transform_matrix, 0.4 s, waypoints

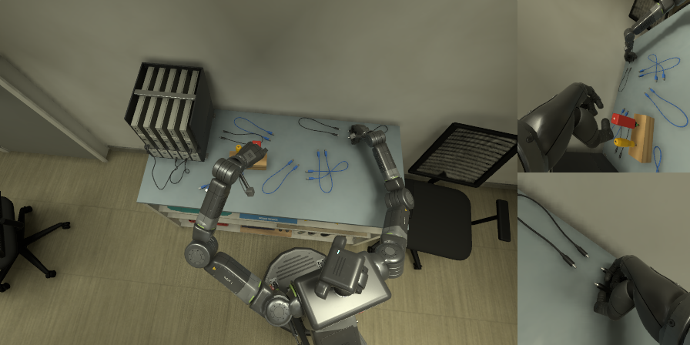R 661 -483 1, 6 13 -99, 93 -37 1, 12, tips 17 28 106, 18 65 107, 6 43 75, -10 40 66, -22 39 59. L 580 110 362, 34 -11 -93, -27 94 -21, 12, tips 17 -28 106, 17 -66 108, 6 -44 74, -10 -40 66, -21 -39 60. Base. Camera 167 253 1354, 33 -13 -93, -35 -94 1
right matrix: 0.362 0.930 0.057 0.661 0.921 -0.367 0.129 -0.483 0.141 0.005 -0.990 0.001; gripper: 0.012; thumb: 0.017 0.028 0.106; index: 0.018 0.065 0.107; middle: 0.006 0.043 0.075; ring: -0.010 0.040 0.066; little: -0.022 0.039 0.059
left matrix: -0.902 -0.268 0.338 0.580 -0.320 0.941 -0.108 0.110 -0.289 -0.205 -0.935 0.362; gripper: 0.012; thumb: 0.017 -0.028 0.106; index: 0.017 -0.066 0.108; middle: 0.006 -0.044 0.074; ring: -0.010 -0.040 0.066; little: -0.021 -0.039 0.060
base: 0.000 0.000 0.000

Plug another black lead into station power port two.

right matrix: 0.362 0.931 0.048 0.661 0.922 -0.366 0.131 -0.482 0.140 -0.003 -0.990 -0.006; gripper: 0.003; thumb: 0.017 0.033 0.107; index: 0.019 0.058 0.108; ring: -0.010 0.041 0.065; little: -0.021 0.039 0.059
left gripper: 0.018; thumb: 0.017 -0.023 0.106; index: 0.017 -0.070 0.108; ring: -0.010 -0.040 0.067
base: 0.000 -0.001 0.000
